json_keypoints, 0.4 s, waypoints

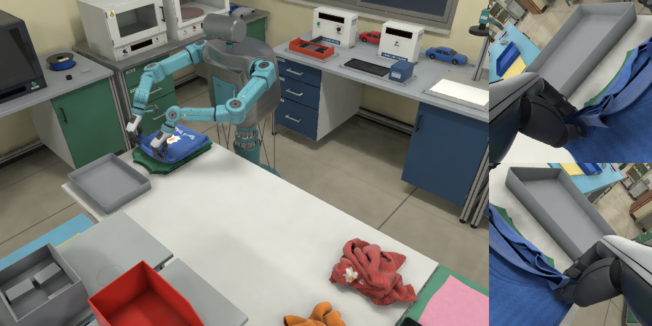R 666 -104 90, -8 -1 -100, 99 15 -8, 2, tips 16 35 126, 22 52 126, 6 53 126. L 666 99 91, -8 1 -100, -99 15 8, 3, tips 16 -33 125, 22 -51 126, 5 -51 125. Base. Camera 1473 1502 1204, -55 -58 -60, -70 71 -4
{"right": {"points": [675.4, -102.1, 209.2, 655.5, -105.1, 90.4, 677.1, -101.9, 88.7], "thumb": [16.2, 35.3, 125.8], "index": [21.8, 51.6, 126.1], "middle": [5.6, 52.7, 126.0]}, "left": {"points": [674.6, 98.0, 210.4, 654.4, 101.0, 91.6, 676.7, 97.6, 89.9], "thumb": [15.8, -33.3, 125.2], "index": [21.5, -50.6, 125.7], "middle": [5.4, -51.3, 125.2]}, "base": [0.0, 0.0, 0.000]}

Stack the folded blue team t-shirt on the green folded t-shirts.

{"right": {"points": [696.1, -100.7, 198.5, 665.0, -105.1, 82.3, 684.5, -102.5, 78.7], "thumb": [19.6, 72.7, 108.0], "index": [18.6, 28.1, 114.7], "middle": [5.1, 40.7, 119.6]}, "left": {"points": [695.8, 96.6, 198.2, 664.3, 100.6, 82.1, 683.8, 98.0, 78.4], "thumb": [19.4, -68.4, 109.3], "index": [18.5, -28.6, 114.6], "middle": [5.1, -40.8, 119.6]}}
